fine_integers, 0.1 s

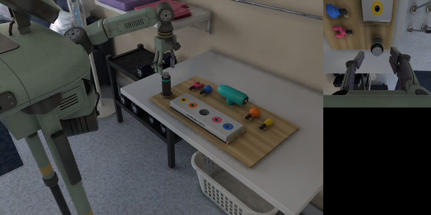R 714 95 165, 0 4 -100, -100 10 0, 67. Base. Camera -52 -693 738, 55 60 -59, 71 -70 -5
71381,9507,16519,-20879,23035,460,6724,0,0,0

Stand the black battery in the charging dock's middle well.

71381,9507,15219,-20864,23029,460,6721,-4,17,0
